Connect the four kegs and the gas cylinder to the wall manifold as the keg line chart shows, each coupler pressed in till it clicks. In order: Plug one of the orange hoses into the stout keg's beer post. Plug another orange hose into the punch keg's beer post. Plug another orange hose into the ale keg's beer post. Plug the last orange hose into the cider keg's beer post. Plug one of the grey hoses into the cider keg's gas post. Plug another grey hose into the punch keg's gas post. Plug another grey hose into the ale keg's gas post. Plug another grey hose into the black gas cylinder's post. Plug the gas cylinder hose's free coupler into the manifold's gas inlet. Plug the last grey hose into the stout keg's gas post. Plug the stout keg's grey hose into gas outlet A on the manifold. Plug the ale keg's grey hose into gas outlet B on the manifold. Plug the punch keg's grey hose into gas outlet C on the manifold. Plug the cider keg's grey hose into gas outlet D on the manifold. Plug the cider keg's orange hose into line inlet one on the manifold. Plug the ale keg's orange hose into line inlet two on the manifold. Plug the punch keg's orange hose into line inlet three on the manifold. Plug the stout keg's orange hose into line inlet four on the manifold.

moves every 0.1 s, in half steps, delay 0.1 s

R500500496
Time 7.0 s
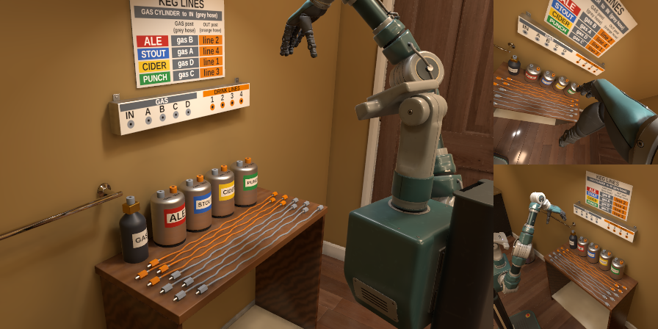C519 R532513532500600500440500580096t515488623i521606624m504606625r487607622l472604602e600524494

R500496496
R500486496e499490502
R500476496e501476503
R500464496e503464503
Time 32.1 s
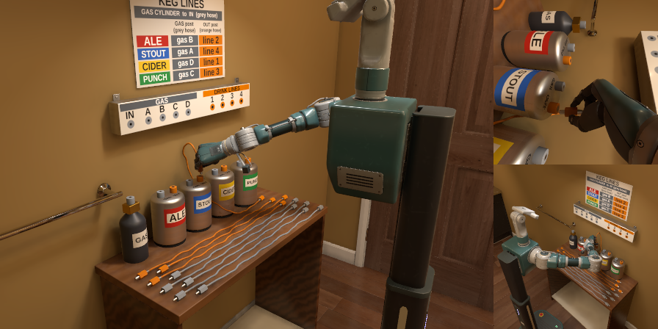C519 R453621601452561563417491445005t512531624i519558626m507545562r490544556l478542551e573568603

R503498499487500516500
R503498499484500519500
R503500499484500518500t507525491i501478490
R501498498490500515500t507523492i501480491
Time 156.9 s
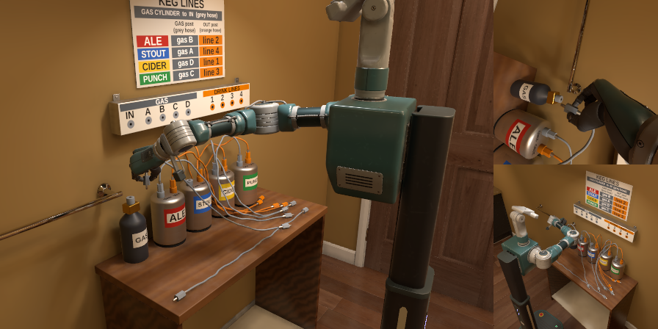C519 R421604527483571569405508469004t518534624i515561625m506545562r490543556l478542551e513564558

R488504515497462501500t502535482i507466482
R487506516500462504500t502531485i506470485
R487510516503462510500t501530486i505471486
R485510516503464514500t500526489i505474489
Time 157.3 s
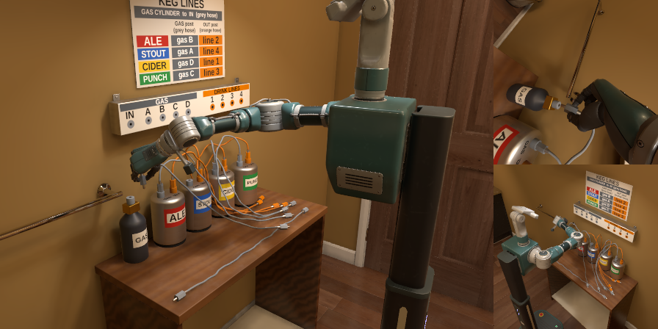C519 R418605530467572561417508445004t517534624i516561624m506545562r490543556l478542551e517564566

R485512516503466514500t500527488i505473488
R484512518503468514500i504474489
R479516520502472512500t500518493i503481493r499501499
R475520520501478509500t500519493i503480493e506504507
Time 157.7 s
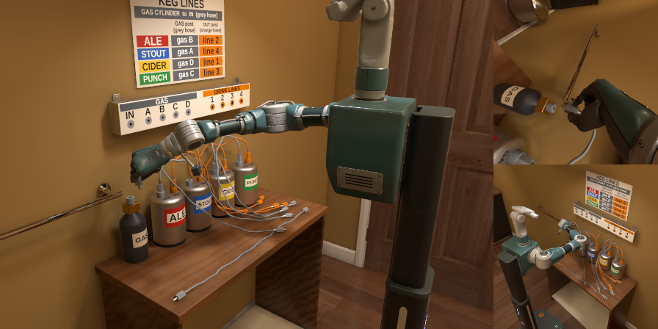C519 R413607533446566552432502427004t516534624i516561625m506545562r490543556l478542551e523567573

R473518519502488507500t500517494i503482493e497498497
R476516516501494503500e495500491
R483512510e495500491
R491508505
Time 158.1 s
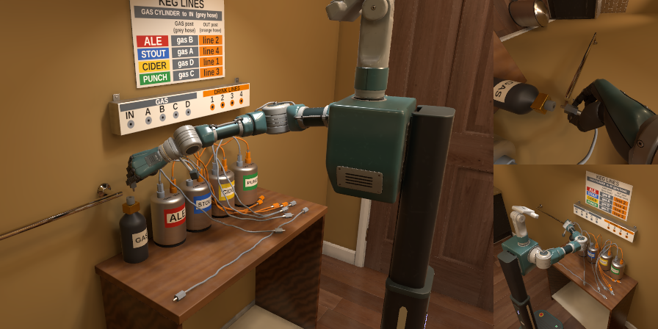C519 R408611538438563546440500420005t516533624i516561625m506545562r489544555l478542551e523568573

R497502501
Rt502523491i503480492r500499501
Rt502527489i503476490
Rt503531486i503472487
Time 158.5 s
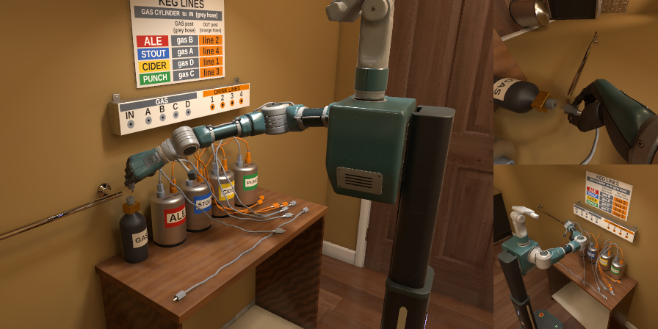C519 R406612539438563546440500420005t515533624i517561625m506545562r489544555l478542551e523568573

Rt505534483i503469484
Rt508537481i503466481
Rt509539479i505464479
R502500494t509539479i507465480
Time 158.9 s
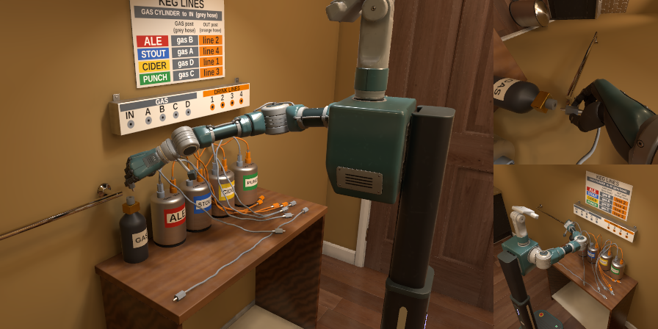C519 R406612539438563546440500420003t512534624i516560624m506545562r490543556l478542551e523568573

hold
hold
hold
hold
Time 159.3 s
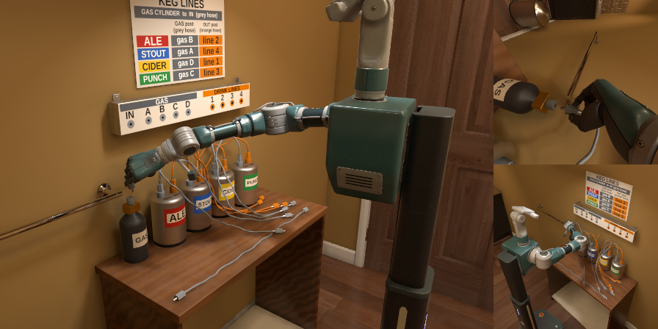C519 R406612538438563546440500420003t513534624i516560624m506545562r490543556l478542551e523568573

hold
hold
hold
hold
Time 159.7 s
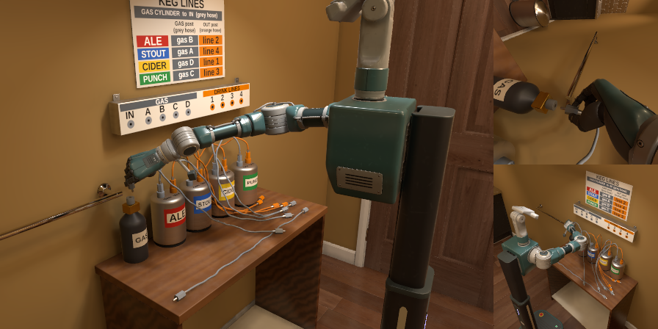C519 R406612538438563546440500420003t513534624i516560624m506545562r490543556l478542551e523568573

Rt509539478
hold
hold
hold
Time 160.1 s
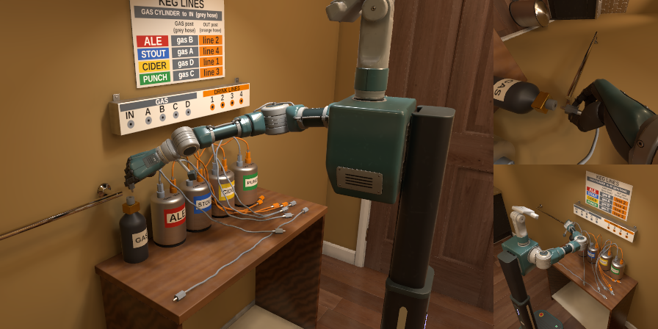C519 R406612538438563546440500420003t515534624i516560624m506545562r490543556l478542551e523568573

hold
hold
hold
hold
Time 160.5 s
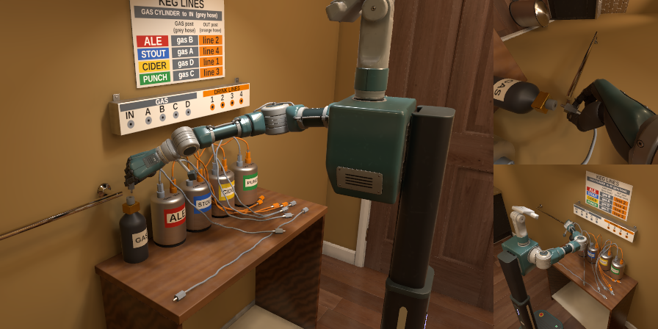C519 R406612538438563546440500420003t518534624i516560624m506545562r490543556l478542551e523568573

Rt503539479
hold
hold
hold
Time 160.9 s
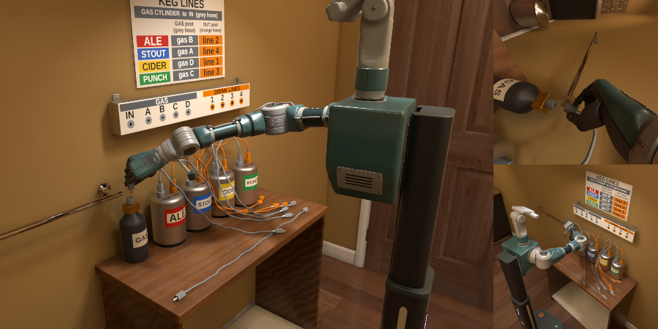C519 R406612538438563546440500420003t519534624i516560624m506545562r490543556l478542551e523568573

Rt501539479
hold
hold
hold
hold
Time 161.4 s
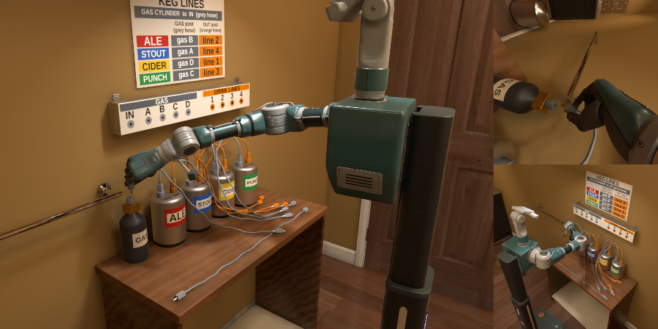C519 R406612538438563546440500420003t518534624i516560624m506545562r490543556l478542551e523568573

hold
hold
hold
hold
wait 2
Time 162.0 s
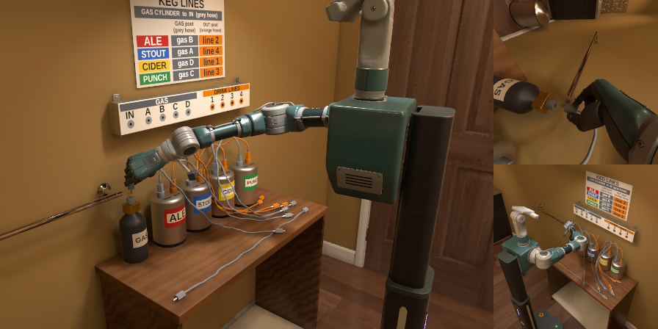C519 R406612538438563546440500420003t517534624i516560624m506545562r490543556l478542551e523568573

Rt501538479i507464479
hold
hold
hold
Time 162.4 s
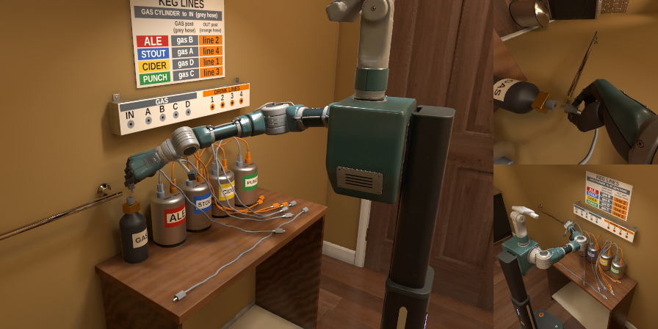C519 R406612538438563546440500420003t514534623i517560625m506545562r490543556l478542551e523568573

hold
hold
Rt511537480i506464479
hold
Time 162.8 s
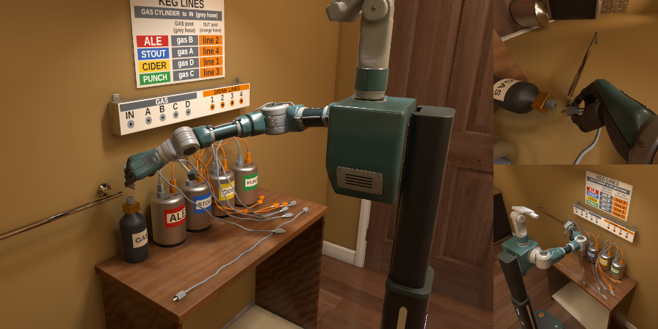C519 R406612539438563546440500420001t507536622i517560624m506545562r490543556l478542551e523568573

hold
Rt515537480
hold
hold
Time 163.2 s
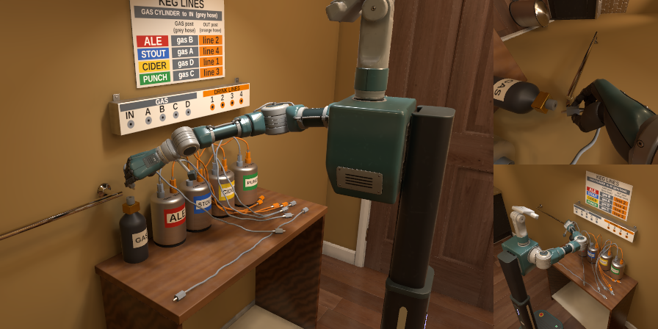C519 R406612538438563546440500420002t507536622i517560624m506545562r490543556l478542551e523568573

Rt515537480i506465480
hold
Rt515538480
hold
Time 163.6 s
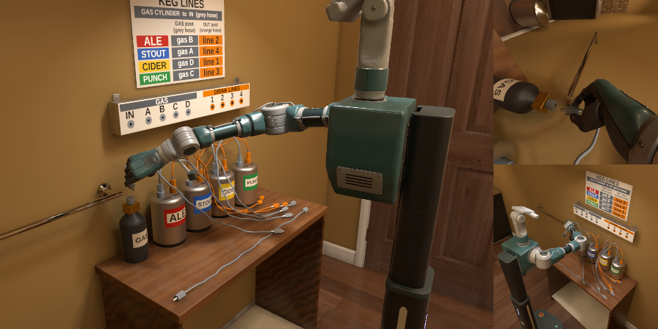C519 R406612538438563546440500420003t511535623i517560624m506545562r490543556l478542551e523568573

hold
hold
hold
hold
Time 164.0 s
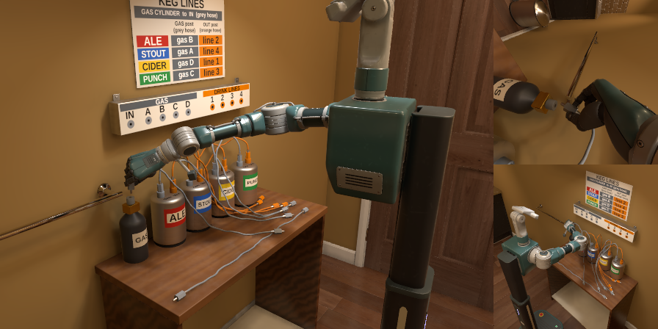C519 R406612538438563546440500420003t521534624i516560624m506545562r490543556l478542551e523568573

Rt500538479
hold
hold
R501500496504500500500
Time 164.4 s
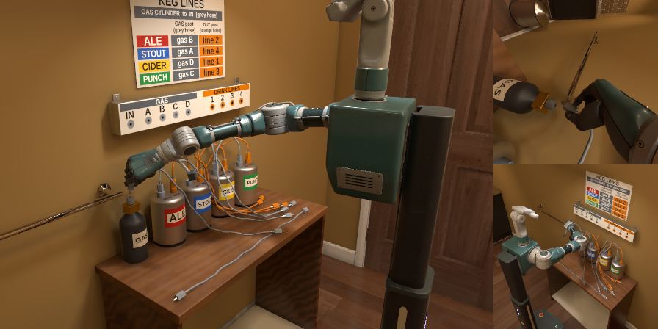C519 R406612538438563546440500420003t523535624i516560624m506545562r490543556l478542551e523568573

R500500496512500498500t498538479
R496502494520500497500
R495506496530500495500
R495508496533500494500t497538479
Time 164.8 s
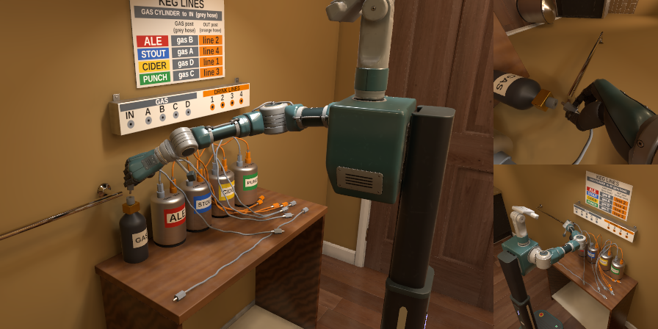C519 R406613538438559552440508420003t522535624i516560624m506545562r490543556l478542551e521567571

R495506496533500492500
R495504496528500494500
R497504497521500495500t498538479i508463479
R500502496512500498500
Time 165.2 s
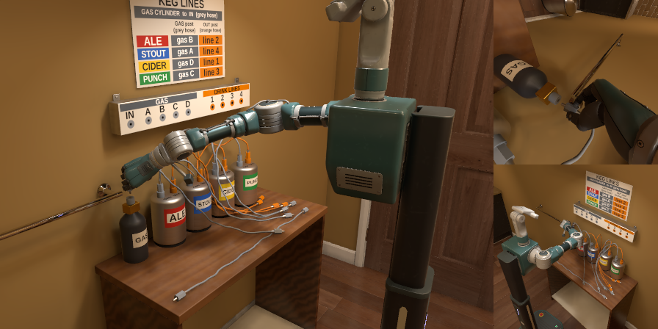C519 R404614539441549564441528424003t519535624i516561625m506545562r490543556l478542551e517565565

hold
hold
hold
hold
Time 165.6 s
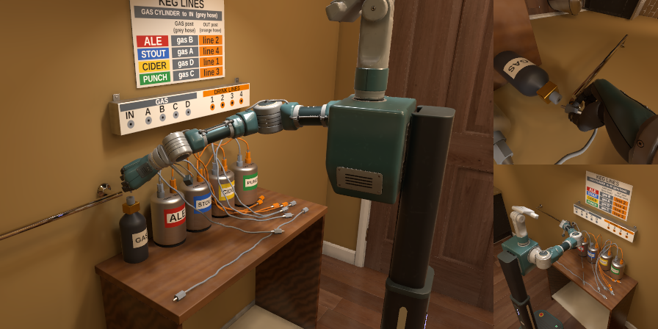C519 R404614539441548565442531425003t514535623i515561625m506545562r490543556l478542551e516564564

hold
hold
Rt506536481i508462478
hold
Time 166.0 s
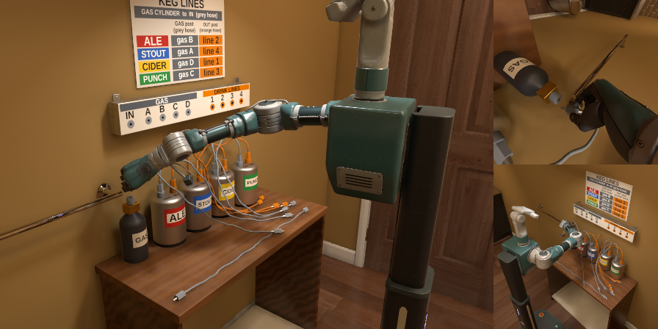C519 R404614539441548565442531425002t511536623i516561625m506545562r490543556l478542551e516564564

hold
hold
hold
R503500499497500503500t508536480
R504500500491500507500
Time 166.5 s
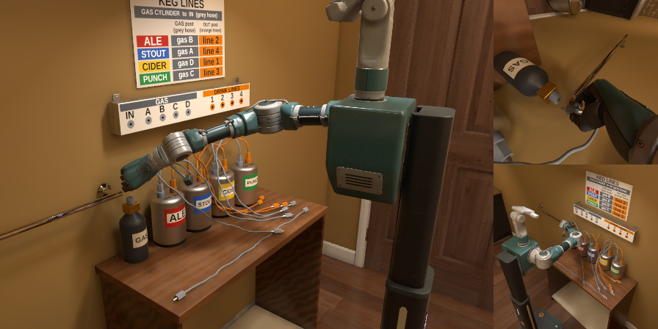C519 R404614539441548565442531425003t511535623i516561625m506545562r490543556l478542551e516564564

R506500500481500514500
R506500500474500518500
R506502500471500519500
R507502498470500521500t509537480
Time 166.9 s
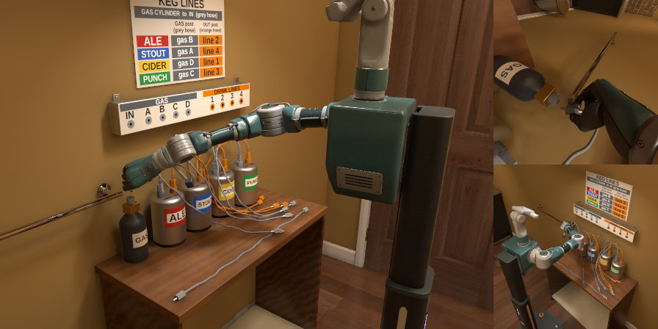C519 R405614539437550559439516422003t511535623i516561625m506545562r490543556l478542551e520569568

R507504498470500521500
R505504498472500521500
R504502500478500517500
R503502499485498511500
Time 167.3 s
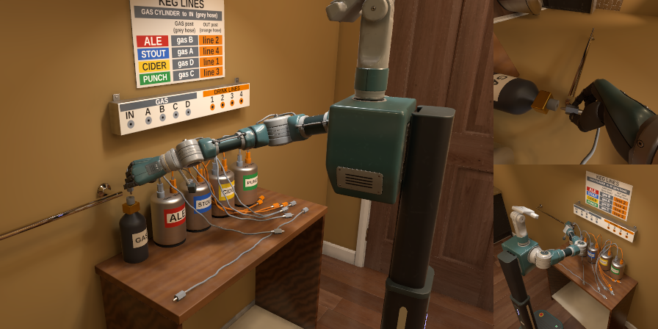C519 R405615539430552549439491421003t512535623i516561625m506545562r490543556l478542551e526580572

R503498499t509534483i507465481r500501499
Rt508527488i505472487
R501498496t507520493i504479492m500501499r500501498l500501499
Rt505517494i503483493r500500499
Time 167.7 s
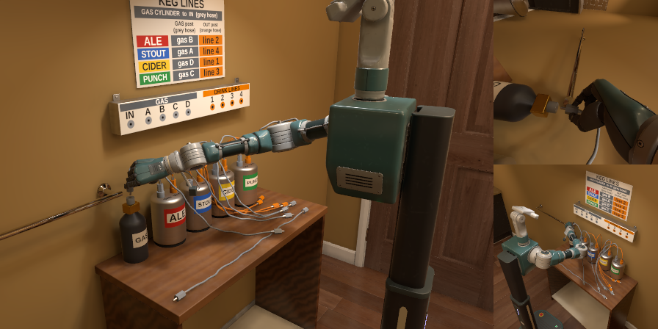C519 R406615539427552544440482422003t514535623i516561625m506545562r490543556l478542551e528584573

Rt503517494l501500500
Rm500499501r500500501
hold
hold
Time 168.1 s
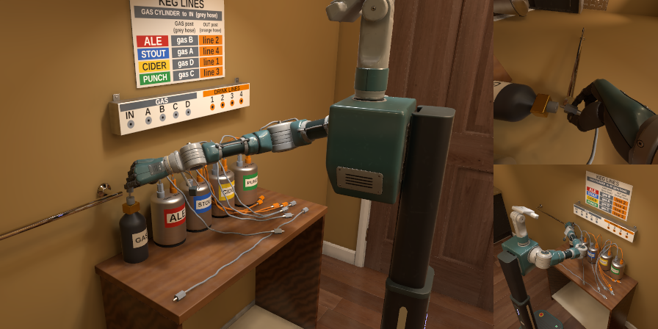C519 R406615539427552544440483422005t517533624i517561625m506546561r490543555l478542550e528584573

hold
hold
R500500496505500498500
R500500496510500496500
R498500495519500490500
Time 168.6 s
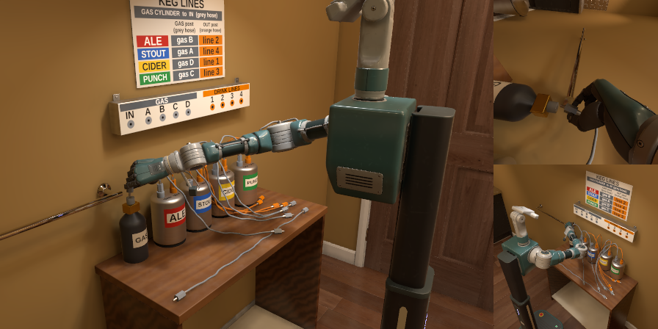C519 R406615539427552545440484422004t517533624i517561625m506545562r490544556l478542550e528583573

R498500495524500488500e474456490
R498498495523500490500t501521492i503481493
R500498496518502492500t500519493i502483494
hold
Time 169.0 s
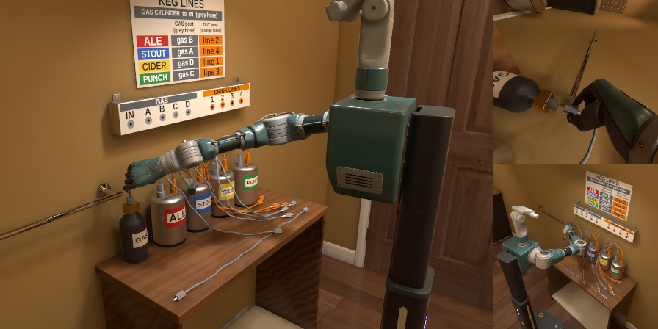C519 R405615539431549552439499420004t517533624i517561625m506545562r490544556l478542550e524576571

hold
Rt501518494
R501500498
hold
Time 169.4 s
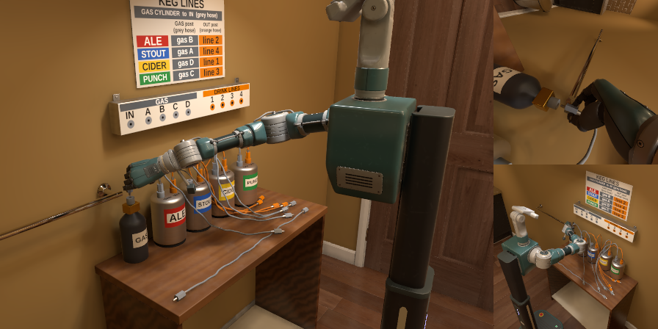C519 R405615539432549555439504421004t516533624i516561625m506545562r490544556l478542550e523575571

hold
R501504496501498496500
R503506497502498494500
R503508497501500496500
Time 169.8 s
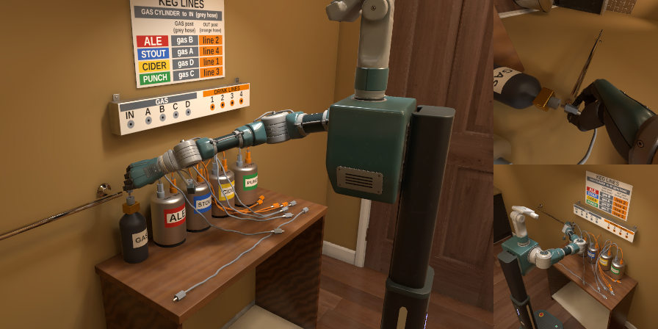C519 R405616539432549555439504421004t516533624i516561625m506545562r490544556l478542550e523575571

R501510496
R501512496
R503510499
R503512499
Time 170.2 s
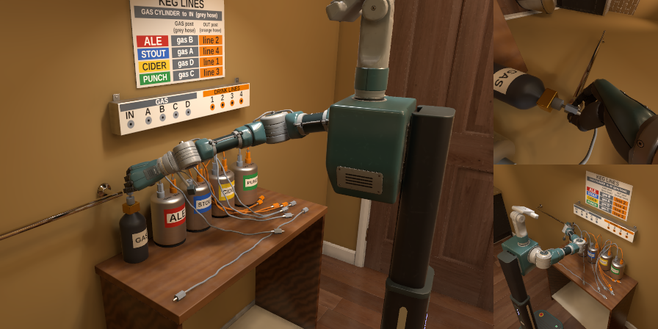C519 R405618539433550555439506421004t516534624i516561625m506545562r490544556l478542550e523575570

R502512501t501522491i504478491
R502512501t502526489i505475489
R502508501t503530486i506471486
Rt504533484i507467483
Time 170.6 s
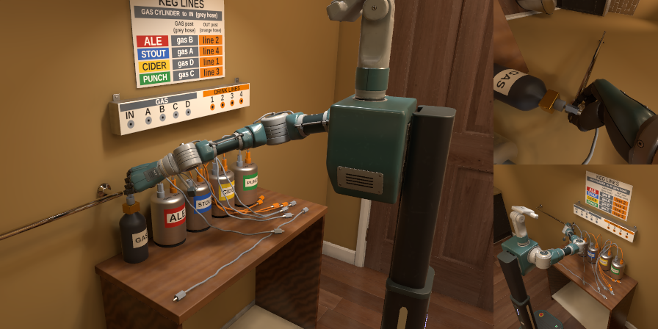C519 R405619539433550555439505421004t515534624i515561625m506545562r490544556l478542550e523576570

Rt505536481i508464480
Rt505537480i508463479
R504510501
R505516504i508462478
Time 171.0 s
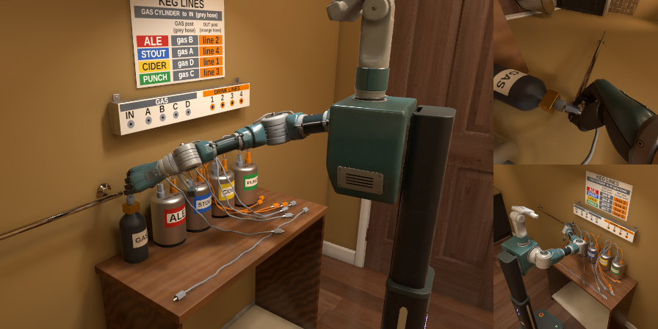C519 R405619539433550555439505421003t515535623i515561625m506545562r490544556l478542550e523576570

R505520504
R504522506
R505526509
R505530509
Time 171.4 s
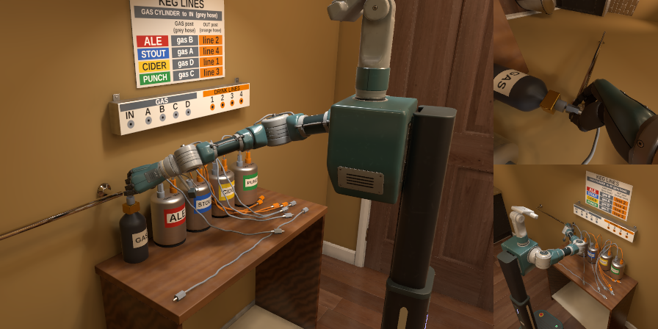C519 R405620538432549554440505420002t513536623i515562625m506545562r490544556l478542550e523577570

hold
hold
hold
R504526510500486494500
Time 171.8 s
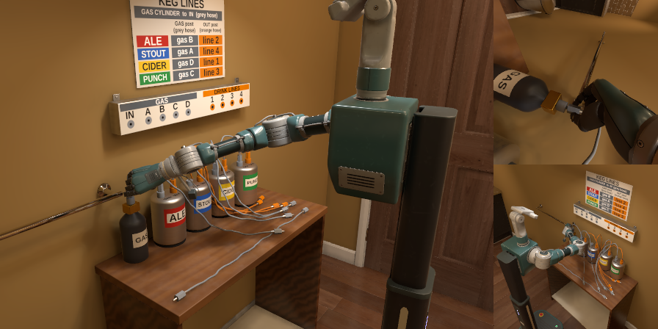C519 R405620539432549554440504420002t511537622i515563625m506545562r490544556l478542550e523578570

R506526511502472494500
R506524513501466496500
R504524510501474496500
R504524506502498494500
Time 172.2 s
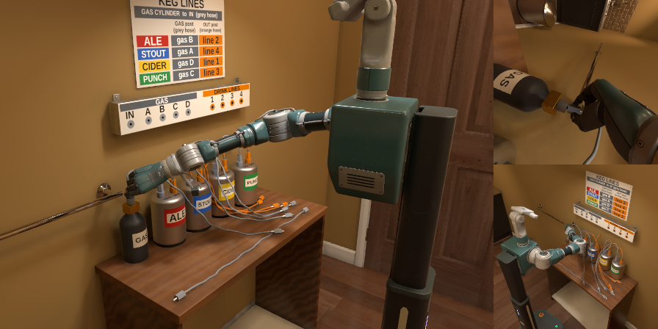C519 R405621539424549543453504412002t510537622i515563625m506545562r490544556l478542550e524572573

R503524503502524494500
R502524501502538494500
R501524503501542496500
R501524503501542496500
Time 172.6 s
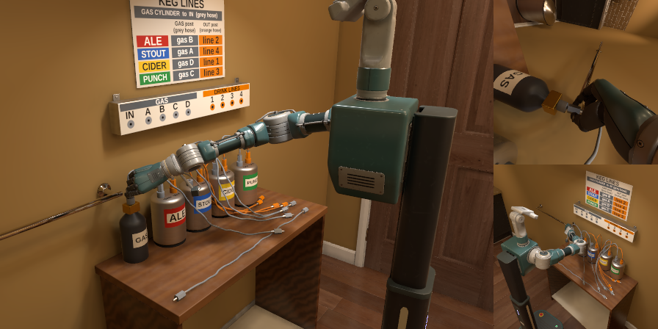C519 R406621539428549549446504416002t510537622i515563625m506545562r490544556l478542550e524577571

R501524503501540496500
R502522505501534496500
R502522507501526496500
R502522507502504494500
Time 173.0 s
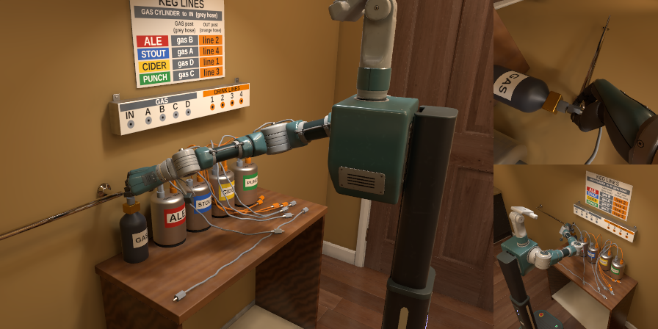C519 R406621538442550565427504432002t510537622i515563625m506545562r490544556l478542550e522584564

R503522510502482494500
R504522510502470494500
R507522509501470496500
R506520507501482496500
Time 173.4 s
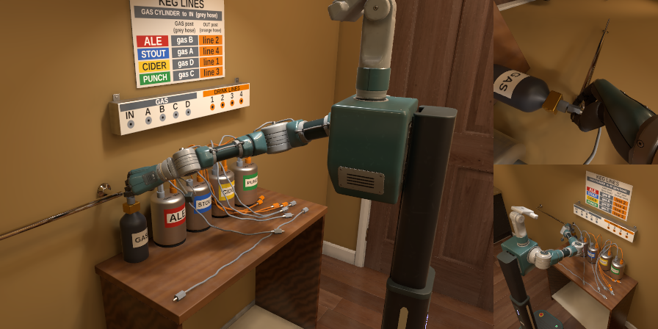C519 R405621539437549560433504426002t510537623i515563625m506545562r490544556l478542550e523582567

hold
hold
hold
R504518506501486496500
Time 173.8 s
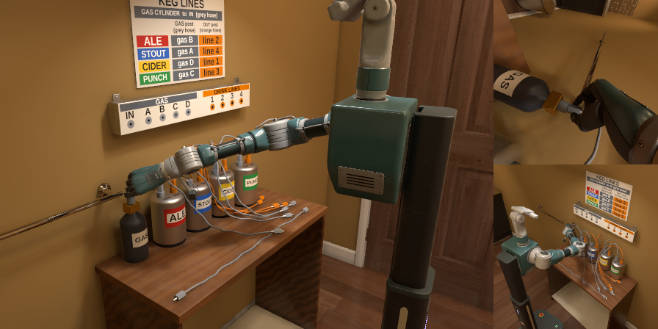C519 R405621539432549554440504420002t510537623i515563625m506545562r490544556l478542550e524581569

R505520509501470496500
R507520509501466496500t510536481i508462479
R505518509501474496500
R503520503501498496500
